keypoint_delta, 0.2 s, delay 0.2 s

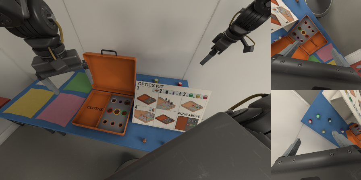R 397 294 494, -9 95 30, -75 13 -65, 110. L -227 271 260, 0 100 0, -90 0 -44, 110. Base. Head -26 49. Camera 681, 0 75 66, 100 0 0

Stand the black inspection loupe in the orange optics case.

R523535492460491524501501488 L500500500 B500500500
